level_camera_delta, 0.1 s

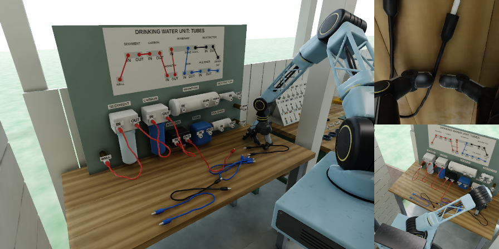R 426 633 1116, 7 100 4, -40 -1 92, 9, tips 0 -18 154, 30 122 159, 0 14 153, -30 119 161. Base. Camera 636, -1 39 92, 100 3 0

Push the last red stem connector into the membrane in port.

R501501500500500500491t500500501i500496503m500500501r500499501 B500500500
